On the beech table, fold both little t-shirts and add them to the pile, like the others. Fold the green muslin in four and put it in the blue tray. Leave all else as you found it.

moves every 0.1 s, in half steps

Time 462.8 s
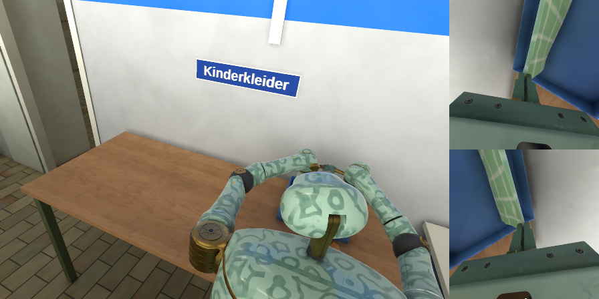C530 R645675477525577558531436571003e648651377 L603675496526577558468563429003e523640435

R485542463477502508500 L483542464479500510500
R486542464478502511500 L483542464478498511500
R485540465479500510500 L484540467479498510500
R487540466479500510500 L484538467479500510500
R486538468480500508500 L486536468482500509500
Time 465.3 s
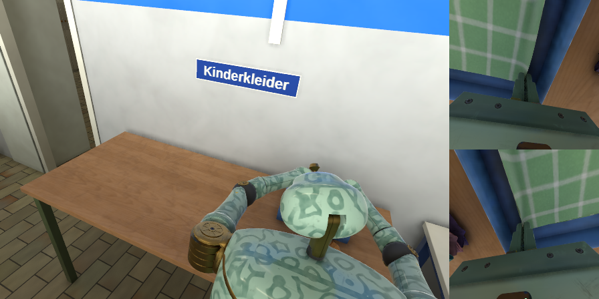C530 R632709449500600502541498591003e644661377 L590709468501600502459502409003e526652432

R499498497
hold
R500496500 L499496497
R500496500
R497496498 L499496497
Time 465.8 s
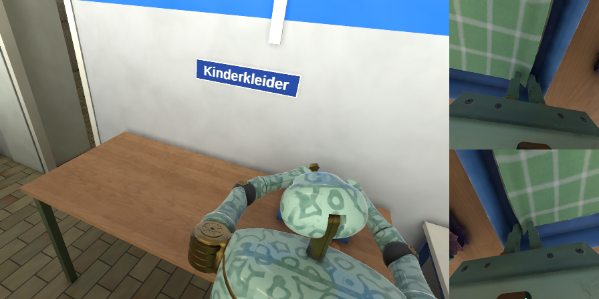C530 R632709449500600501541499591017e644661377 L590708468501600502459502409017e526652432

R496496495 L498498496
R497498493 L497498493
R497496493 L497496493
R498488496 L498488496
R499480497 L499478497
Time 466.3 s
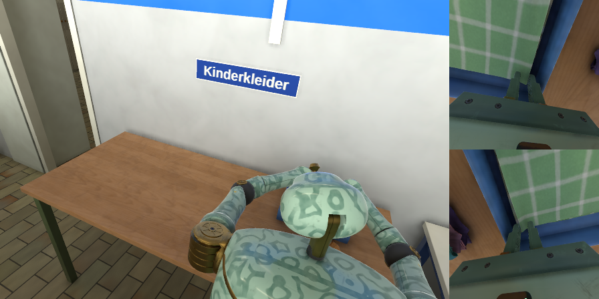C530 R632707448500600502541498591017e645661376 L590707467501600502459502409017e525652433

R499470497 L498470499
R498462499 L498462499e498474506
R500458500501500498500 L500458500
R500456500 L498458499503500499500
R499454497504500498500 L499454497504500498500
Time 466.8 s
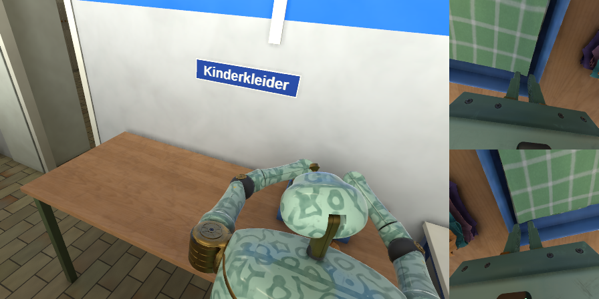C530 R632698448501600502541498591017e646656377 L589698467501600503459503409017e524646434

R498452499507500497500 L500450500504500498500
R498448499507500497500 L500448500507500497500
R501444498508500496500 L501446498509500497500
R500440500511502495500 L498442499511500495500
R498444499511500495500 L498442499511500495500
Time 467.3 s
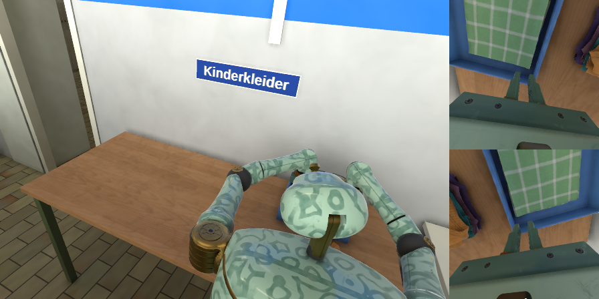C530 R632682448505599511541488590017e650650376 L589682467505599511459512410017e520639436

R498464499 L498462499
hold
hold
L500500500
hold
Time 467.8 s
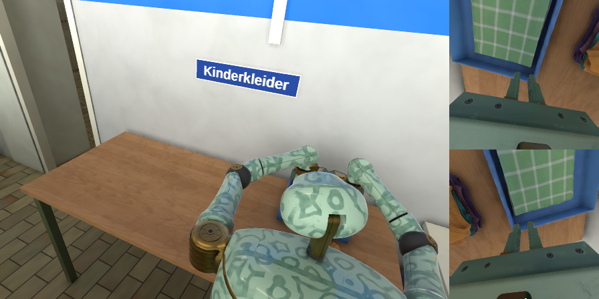C530 R632679448506599512540486590017e651647376 L589679467505599512459514410017e520637436

hold
R502488487503500502540 L487488494499500497540
R505476475505500506540 L476478488499500494540
R506470467505498506540 L469470486498502492540
R504472469504498508540 L469470486498502492540
